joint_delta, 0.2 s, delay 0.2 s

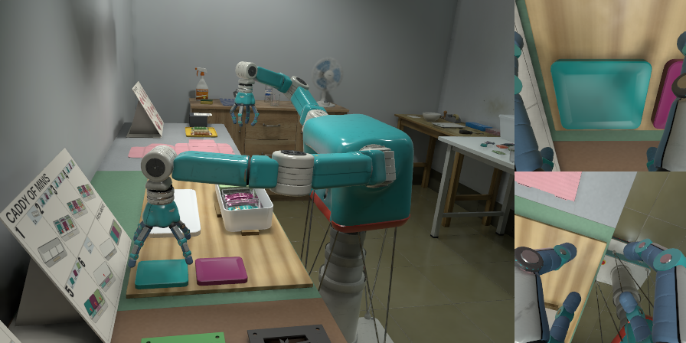R joints 105 111 -73 117 117 -104 -122, 332 -442 993, 1 0 -100, -90 43 0, 64, tips 0 -39 123, 38 0 123, 0 38 123, -39 0 123. L joints 91 54 -77 47 -83 92 -121, 625 396 845, 0 0 -100, -69 -73 0, 126, tips 0 86 115, 86 0 115, 0 -86 115, -86 0 115. Torso joints 284. Base. Camera 569 1295 1323, -17 -94 -30, -99 16 5

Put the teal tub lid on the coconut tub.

R500500500500500500500501t500500500i500500500m500501500r500500500 L471504499488497474477500i500500500m500500500r499500500 B500500500
